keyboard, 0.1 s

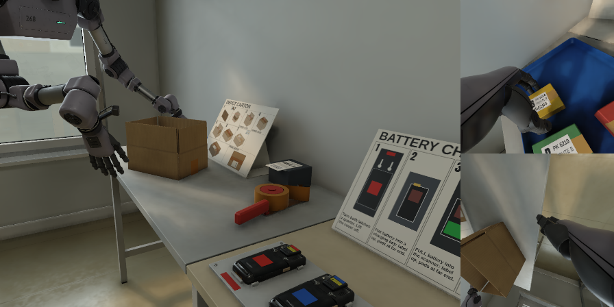R -364 242 1023, 2 14 99, 9 99 -14, 30, tips 56 104 74, 30 143 97, 5 154 102, -20 144 97, -44 122 85. L -238 405 1784, -6 99 -13, -92 -11 -37, 68, tips 15 -5 124, 24 -88 125, 5 -88 126, -11 -40 66, -27 -38 59. Base. Camera 434, 0 26 96, 100 -1 0

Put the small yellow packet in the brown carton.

L> x1 thumb 0 -1 0 index 0 1 0
